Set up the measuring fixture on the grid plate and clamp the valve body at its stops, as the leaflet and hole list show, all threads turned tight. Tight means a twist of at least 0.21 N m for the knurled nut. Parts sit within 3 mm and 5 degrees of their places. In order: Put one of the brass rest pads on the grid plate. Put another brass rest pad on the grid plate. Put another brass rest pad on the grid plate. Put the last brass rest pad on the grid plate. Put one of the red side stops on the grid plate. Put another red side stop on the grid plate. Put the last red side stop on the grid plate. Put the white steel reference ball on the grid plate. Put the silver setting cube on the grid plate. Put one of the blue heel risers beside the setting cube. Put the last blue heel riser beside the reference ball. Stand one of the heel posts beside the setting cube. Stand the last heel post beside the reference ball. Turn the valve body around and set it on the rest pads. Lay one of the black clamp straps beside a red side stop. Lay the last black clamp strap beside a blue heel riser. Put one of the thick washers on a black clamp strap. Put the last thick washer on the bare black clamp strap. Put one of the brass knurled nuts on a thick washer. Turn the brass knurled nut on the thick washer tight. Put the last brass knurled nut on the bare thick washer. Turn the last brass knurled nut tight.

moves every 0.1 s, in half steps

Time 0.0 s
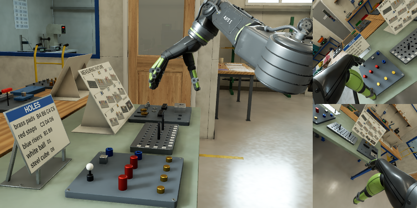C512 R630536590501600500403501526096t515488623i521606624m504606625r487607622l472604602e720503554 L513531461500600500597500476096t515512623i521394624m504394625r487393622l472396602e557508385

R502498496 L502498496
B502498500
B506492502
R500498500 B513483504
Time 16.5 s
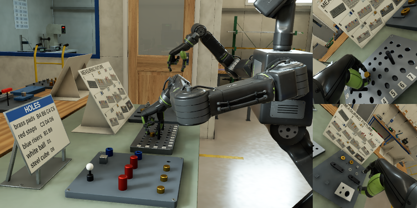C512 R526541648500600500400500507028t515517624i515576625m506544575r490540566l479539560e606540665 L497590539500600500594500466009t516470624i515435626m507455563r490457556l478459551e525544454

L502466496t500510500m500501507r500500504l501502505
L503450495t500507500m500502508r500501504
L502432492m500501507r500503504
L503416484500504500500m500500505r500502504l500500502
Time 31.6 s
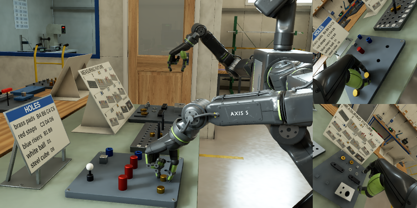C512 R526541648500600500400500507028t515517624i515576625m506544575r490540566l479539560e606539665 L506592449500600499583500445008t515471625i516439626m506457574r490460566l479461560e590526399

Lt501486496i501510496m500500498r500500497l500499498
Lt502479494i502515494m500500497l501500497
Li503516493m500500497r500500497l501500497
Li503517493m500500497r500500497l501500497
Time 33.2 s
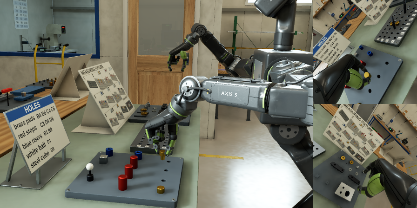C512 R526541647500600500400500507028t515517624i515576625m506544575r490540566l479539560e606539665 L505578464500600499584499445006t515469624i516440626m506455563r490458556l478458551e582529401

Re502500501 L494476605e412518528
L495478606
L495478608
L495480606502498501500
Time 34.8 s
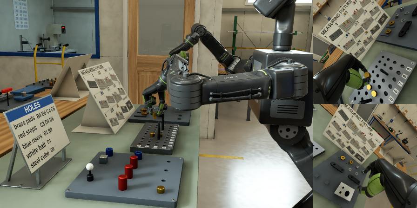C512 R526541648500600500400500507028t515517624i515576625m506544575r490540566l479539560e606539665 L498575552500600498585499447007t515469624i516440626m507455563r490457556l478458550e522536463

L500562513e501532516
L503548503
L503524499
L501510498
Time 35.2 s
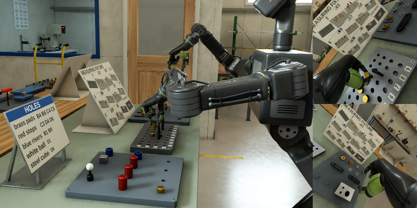C512 R526541648500600500400500507028t515517624i515576625m506544575r490540566l479539560e606539665 L498586555500600499585499447007t515469624i516440626m507455563r490457556l478458550e522542465

hold
hold
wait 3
L503496495
hold
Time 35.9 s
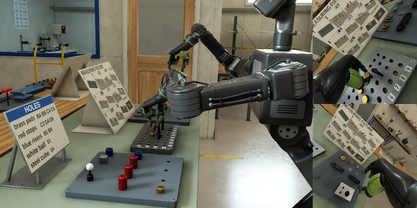C512 R526541648500600500400500507028t515517624i515576625m506544575r490540566l479539560e606539665 L498586554500600499585500447007t515469624i516440626m507455563r490457556l478458550e522542464

hold
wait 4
L503500499
L504504500502498501500
L504508500
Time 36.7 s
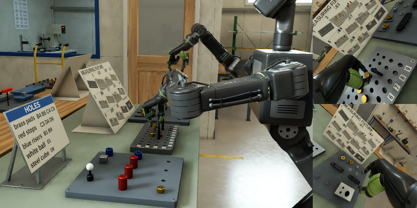C512 R526541648500600500400500507028t515517624i515576625m506544575r490540566l479539560e606539665 L499587554500600499585500448007t515469624i516440626m507455563r490457556l478458550e522543464

L503508499
L501508498
L501508498
L502508496
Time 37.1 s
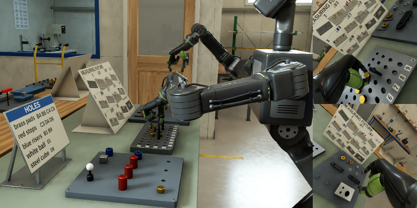C512 R526541648500600500400500507028t515517624i515576625m506544575r490540566l479539560e606539665 L498589555499600500585500448007t515469624i516440626m507455563r490457556l478458550e523544464

L502508496
L501508498t503482494
L501508498
hold
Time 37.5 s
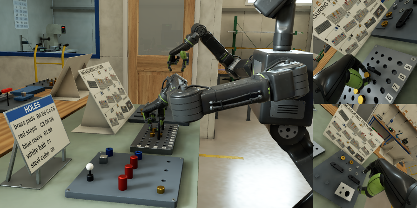C512 R526541648500600500400500507028t515517624i515576625m506544575r490540566l479539560e606539665 L498591554499600500585500448007t516469624i516440626m507455563r490457556l478458550e523545464

L502502496
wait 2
Lt501491497i501509497
L501500498t499500500i500501500
L501496498t500502500i500498500
L503492497t500504500i500496500
L503480497t500509500i499489500m500500502r500501502l500501501
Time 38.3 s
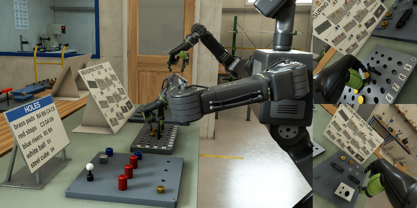C512 R526541648500600500400500507028t515517624i515576625m506544575r490540566l479539560e606539665 L498591555500600500585500448010t516471624i516438626m507455563r490457556l478458550e523545464

L502466496t500509500i500489500m500502506r500504504l501502505
L501448494500502500500t500505500i500493500m500501504r500501505l500502504
L502434486500506500500m500501508r500501503l501501505e496462489
L502428461500508500500r500499504l501501504e501456463
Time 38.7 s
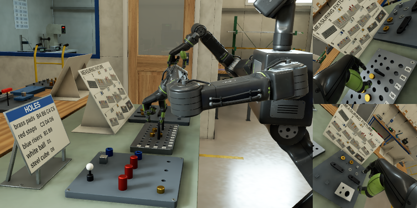C512 R526541648500600500400500507028t515517624i515576625m506544575r490540566l479539560e606539665 L498583554499600500585500447023t515479624i516427626m507456567r490459560l478460555e522540463

L502428437500510500500i499500500m500500505l501501504
L506448415500512500500m500500502r500500503l500500502
L506472401501512498500r500500502l500500501
L504492396501510498500m500500501l500500501
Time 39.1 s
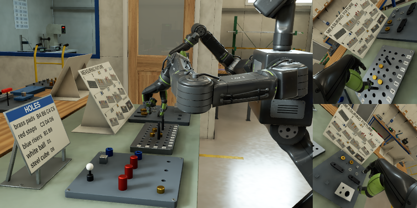C512 R526541648500600500400500507028t515517624i515576625m506544575r490540566l479539560e606539665 L499570537499600500580500440023t516479624i515427626m507457573r490459564l479461559e527534446

L505502394498510499500r500501501
L506508395498512499500r500501501
L506512395500512500500r500501501e570496409
L505512394500510500500
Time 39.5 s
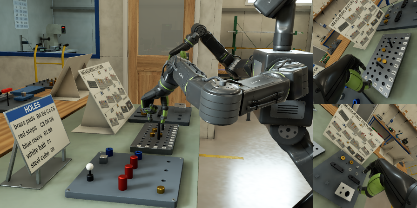C512 R526541648500600500400500507028t515517624i515576625m506544575r490540566l479539560e606539665 L500571517500600499575500434023t516479624i515427626m507456574r490460565l479461560e541535425

L505510394500510500500
L505512394501512498500
L505512394500512500500
L505512394498510499500
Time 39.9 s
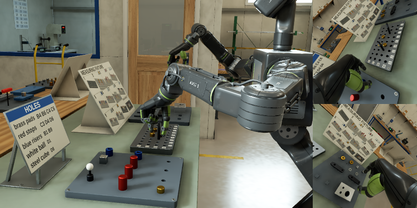C512 R526541648500600500400500507028t515517624i515576625m506544575r490540566l479539560e606539665 L502574494500600500569500428023t516479624i515427626m507456574r490460566l479461560e559534410

L504510396498510499500
L504510396500512500500
L505512394500512500500
L506512395500512500500
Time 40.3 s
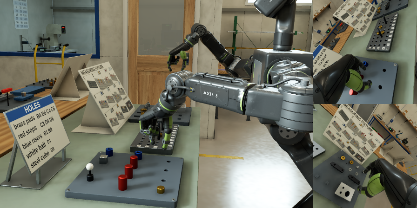C512 R526541648500600500400500507028t515517624i515576625m506544575r490540566l479539560e606539665 L503577469500600499562500422023t516479624i515427626m507456574r490460566l479461560e575531403

L506512397500512500500
L504514396498512499500
L505516399498510499500
L503520407500508500500
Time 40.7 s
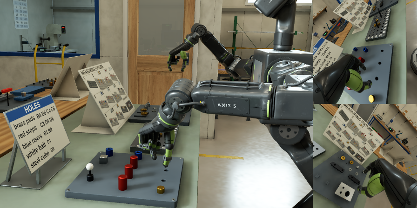C512 R526541648500600500400500507028t515517624i515576625m506544575r490540566l479539560e606539665 L504580446500600499556500417023t516479624i515427626m507456574r490460566l479461560e585528400

L504522420500506500500
L503524440498504499500
L503522460
L502516481
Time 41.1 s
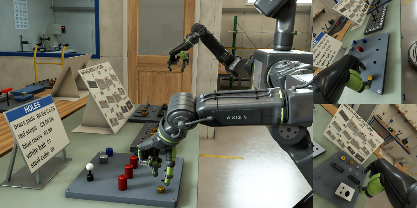C512 R526541647500600500400500507028t515517624i515576625m506544575r490540566l479539560e606539665 L505586433500600500553499415023t516479624i515427626m507456574r490460566l479461560e587527400

L501508494
hold
hold
hold
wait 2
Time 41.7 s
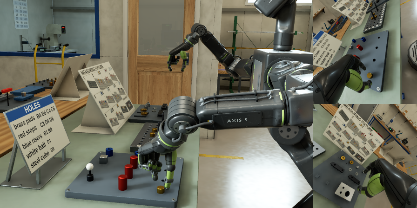C512 R526541647500600500400500507028t515517624i515576625m506544575r490540566l479539560e606539665 L505587432500600499553499415023t516479624i515427626m507456574r490460566l479461560e587527400

L503498503
L502498505
L501498503
hold
hold
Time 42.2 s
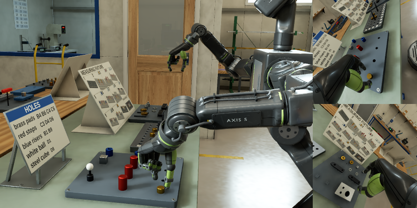C512 R526541647500600500400500507028t515517624i515576625m506544575r490540566l479539560e606539665 L505587433500600499553499415023t516479624i515427626m507456574r490460566l479461560e587527400

L500506500t499495500i500507500
L500514500499500502500
L500516500t499495500i500507500
L503516499t500496500i501507500
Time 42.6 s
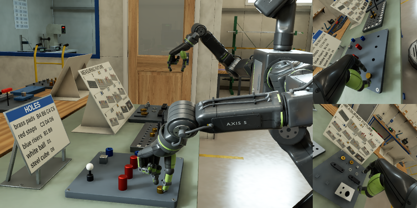C512 R526541647500600500400500507028t515517624i515576625m506544575r490540566l479539560e606539665 L504590433500600499553499415014t515474624i515434626m507456574r490460566l479461560e587527400

L503512499t501496500i501507500
L500508500t501496500i501507500
Lt500495500i500503500
Lt500499500i500504499
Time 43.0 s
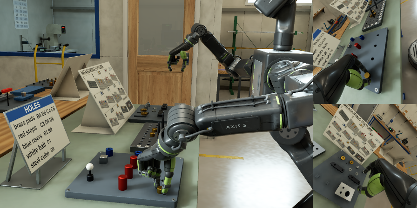C512 R526541648500600500400500507028t515517624i515576625m506544575r490540566l479539560e606539665 L504592433500600499553499415008t515471625i516439626m507456574r490460566l479461560e586528400

Lt500493498i501510497m500500499r500500499l500500499
Lt501486495i502516494m500500497r500500497l501500497
Lt501482494i503519493
Lm500500497r500500497l501499497
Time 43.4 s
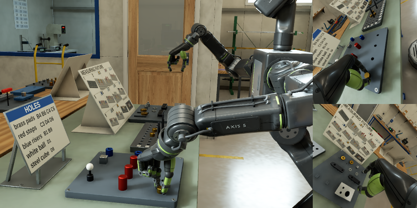C512 R526541648500600500400500507028t515517624i515576625m506544575r490540566l479539560e606539665 L504592433500600499553499415007t515470624i516441626m507456571r490460563l479461557e586528400

Lm500500497r500500497l501500497
Lt502484495m500500497r500500497l500500498
Lm500500497r500500497l500500498
hold
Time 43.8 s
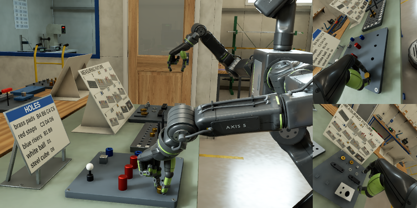C512 R526541648500600500400500507028t515517624i515576625m506544575r490540566l479539560e606539665 L504592433500600499553499415007t515470624i516441626m507456568r490460559l479460554e586528400

L503494499m500500497r500499497l500499498
L503488499
L503482499m500500497l500499498
L503478499t501484495m500500497r499499499
